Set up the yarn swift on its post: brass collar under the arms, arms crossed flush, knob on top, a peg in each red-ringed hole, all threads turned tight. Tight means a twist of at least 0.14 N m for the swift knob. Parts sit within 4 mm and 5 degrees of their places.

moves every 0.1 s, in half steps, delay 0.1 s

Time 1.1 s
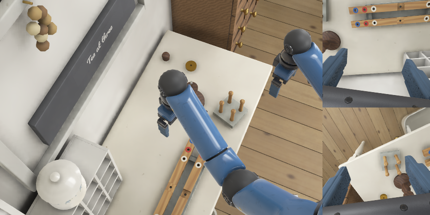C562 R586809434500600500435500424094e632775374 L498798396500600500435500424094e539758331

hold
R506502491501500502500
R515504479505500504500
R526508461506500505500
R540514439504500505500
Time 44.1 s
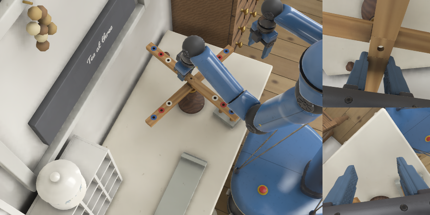C562 R578854498492599494558500418068e653811466 L505847468486598514429500430029e565809402

L502510499
L500510500
L499510498
hold
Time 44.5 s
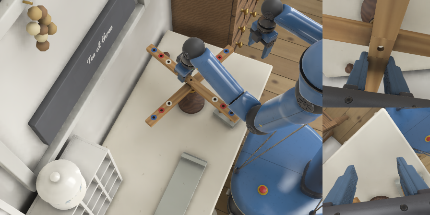C562 R578854498492599494558500418068e653811466 L505849468486598514429500430029e566810402

L500502500
hold
hold
L502504499
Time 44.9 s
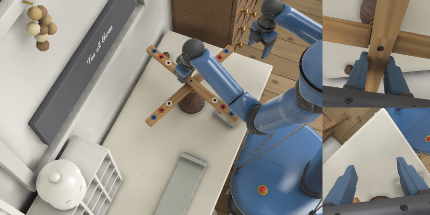C562 R578854498492599494558500418068e653811466 L505850468486598514429500430029e566810402

L500508500
L500510500
L500508500
L500506500
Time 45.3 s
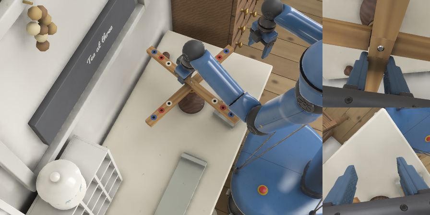C562 R578854498492599494558500418068e653811466 L505852468486598514429500430029e566810401

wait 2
L500502500
L498502501
R500500500
L499500498
hold
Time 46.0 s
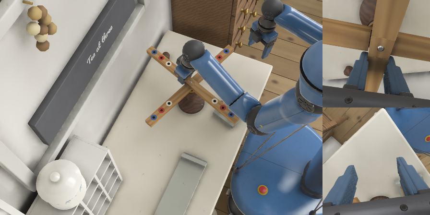C562 R579854498492599494558500418068e653811466 L505852468486598514429500430029e566810401

L501502497
L504502499
L504502500
L503502503
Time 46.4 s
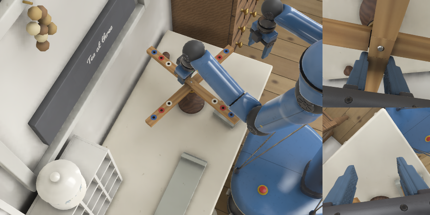C562 R578854498492599494558500418068e653811466 L505852468486598514429500430029e566810401

L501502504
L499500503
L496498501
hold
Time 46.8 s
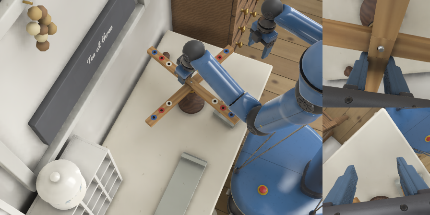C562 R578854498492599494558500418068e653811466 L505853468486598514429500430029e566810401

L499498498
hold
L500500500
L500500500
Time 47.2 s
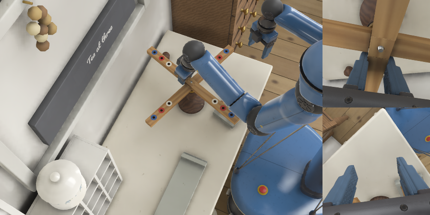C562 R578854498492599494558500418068e653811466 L505853468486598514429500430029e566810401

L500500500
hold
hold
L500502500
L500506500
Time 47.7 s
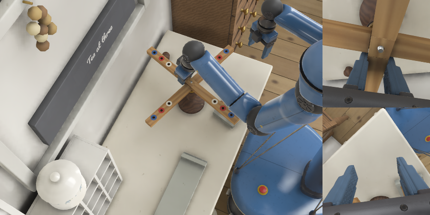C562 R578854498492599494558500418068e653811466 L505853468486598514429500430029e566810401

L500508500
L500506500
L500504500
hold
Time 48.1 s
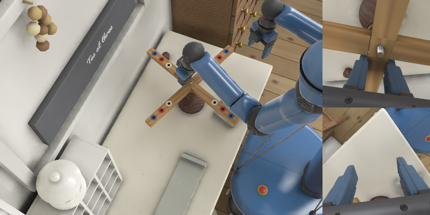C562 R578854498492599494558500418068e653811466 L505855468486598514429500430029e566810401

hold
L500502500500500500517
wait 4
L500500500
hold
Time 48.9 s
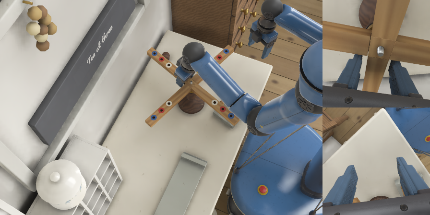C562 R578854498492599494558500418068e653811466 L505855468486598514429500430046e566810401

hold
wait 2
R494480502500502500500 L500478500
R482460503499506503488 L501454497
R446454510498514507500 L502436482
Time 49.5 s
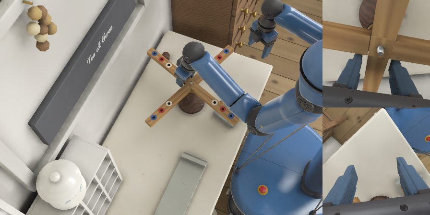C562 R578852499492599494557500418068e652812467 L505853468486598514429500430046e566810401

R410460517499522509500 L501432459
R388474521498528511500 L505450428500500500500
R379488520497532514500 L506472402
R377494521497532514500 L508492386501500502500
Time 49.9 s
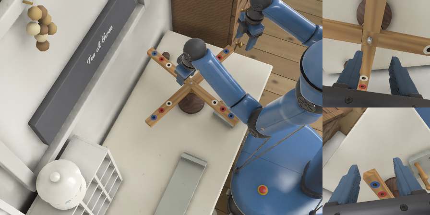C562 R561844502485599495544502410056e638814474 L506840459485598514429500430046e567811398

R378494523497532514500 L510504379
R380496522499532513500 L511510376501500502500
R378498523499532515500 L510512379
R379498525497532516500 L510512379501500502500
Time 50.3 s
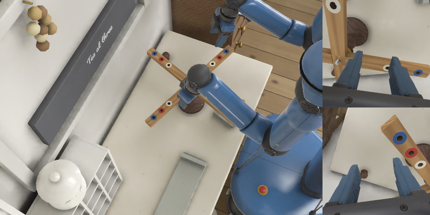C562 R534843506474597498520503402056e619814482 L508840433484598516429500430046e579814384

R379498525497532514500 L510512379
R381504526499530513500 L508512381501498502500
R385512524499530515500 L508510390
R399534521499528513500 L506508414501500502500
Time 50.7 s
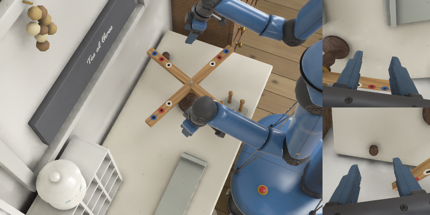C562 R507843512465594503497502400056e601809487 L510842407483597517429500430046e592814378

R416558517498522511500 L504506443
R441576514499516509500 L502504471
R463586510500510506500
R481590505501506504500
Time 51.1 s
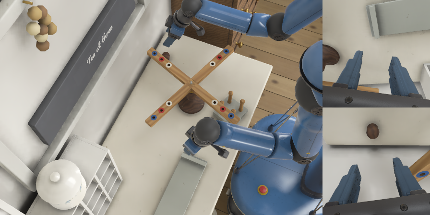C562 R488854515459591509479500402056e589804489 L511843393483597518429500430046e596814379

R491586504
R499570503
R503552501500500500500
R503528501
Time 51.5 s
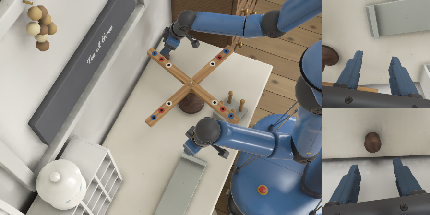C562 R485872516458590510477500403056e585801490 L511843393482597517429500430046e596814379

R503508501
hold
R502500499
R500502500
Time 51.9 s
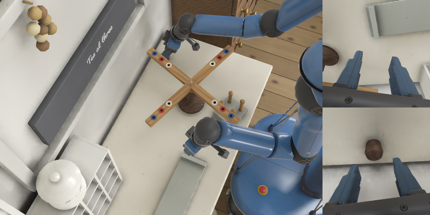C562 R485875516458590510476500403056e584801490 L511843393482597517429500430046e596814379

R500508500
R500516500
R500526500
R501534502
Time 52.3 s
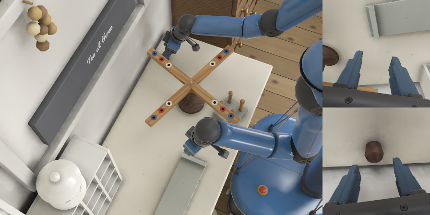C562 R485877516458590510476500403056e583800490 L511843393482597517429500430046e596814379

R501534502
R500530500
R502524499
R500514500
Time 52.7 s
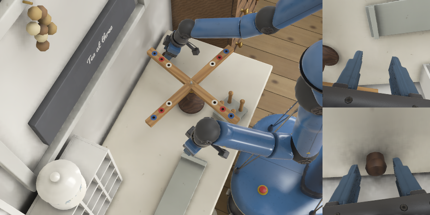C562 R485885516458590510476500403056e580797491 L511843393482597517429500430046e596814379

R500506500
hold
hold
R502500499500500500466
hold
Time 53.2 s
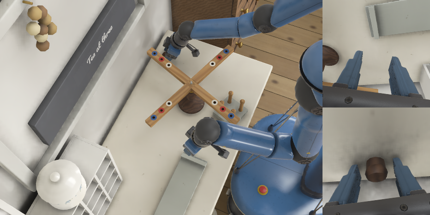C562 R485887516458590510476500403056e578796492 L511843393482597517429500430046e596814379

hold
hold
hold
hold
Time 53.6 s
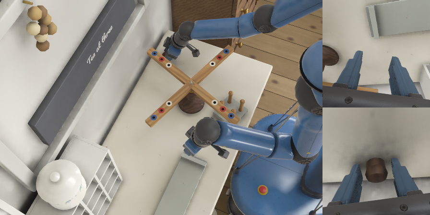C562 R485887516458590510476500403043e578796492 L511843393482597517429500430046e596814379

hold
hold
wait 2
R502478499
R506456498
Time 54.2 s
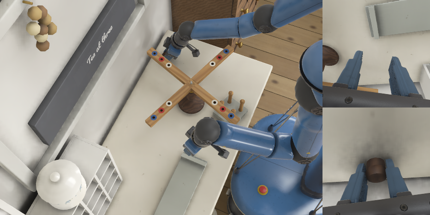C562 R485886516458590510476500403033e578796492 L511843393483597517429500430046e596814379

R522444491500498500500
R539436485500494500500
R553428476500492500500
R563422468500490500500
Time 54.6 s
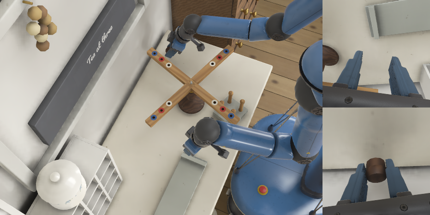C562 R491873514457590509479500402033e590804489 L511843393483597517429500430046e596814379

R565420452500490500500
R556422434500490500500
R541428416500490500500
R528434406499490498500
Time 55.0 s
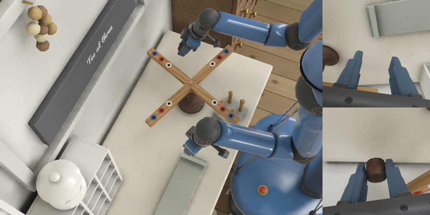C562 R504855502456590506486500401033e606811483 L511843393483597517429500430046e596814379

R519442399499492498500
R513446394498492501500
R509454394498492501500
R508466397499492498500
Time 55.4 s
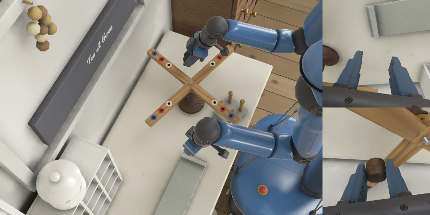C562 R508843480456590503492500400033e611812478 L511843393483597517429500430046e596814379

R506484414499494498500
R503510445
R501520474498498501500
L500498500
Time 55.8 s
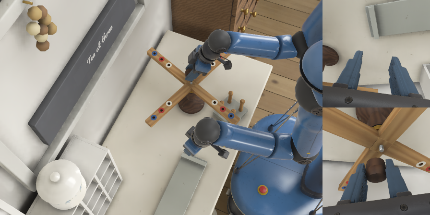C562 R510841464457590502495500400033e610812474 L511843393483597517429500430046e596814379

hold
R500500500
hold
R501500497
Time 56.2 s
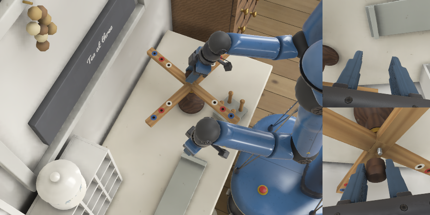C562 R510842464457590501496499400033e611812474 L511843393483597517429500430046e596814379

R503500497 L500500500
R504504494
R505506492
R505506492
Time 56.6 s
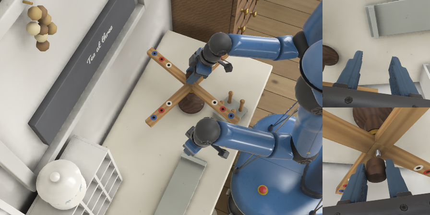C562 R510843463457590501496499400033e611812474 L511843393482597517429500430046e596814379

R505506492
R502508495502500499500
R501508497
R499506498
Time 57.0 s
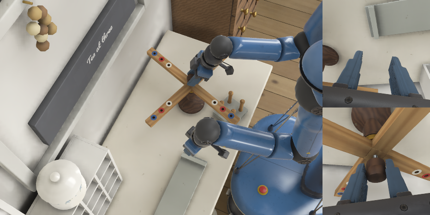C562 R511845462457590502496500400033e612813474 L511843393482597517429500430046e596814379

R500510500
R500510500
R502510499
R502506499
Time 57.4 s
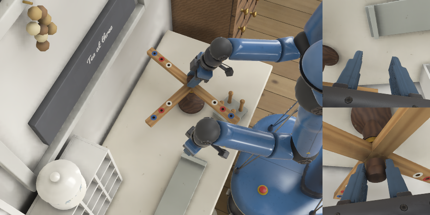C562 R511847461457590502496500400033e613813474 L511843393482597517429500430046e596814379

R500502500
hold
hold
R500502500500500500512
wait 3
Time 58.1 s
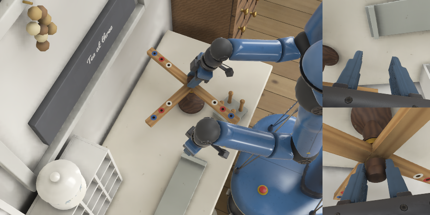C562 R511847461457590502496500400037e613813474 L511843393482597517429500430046e596814379

hold
hold
R501498497499486498500
R500496496500460494500
R500494496502434489500
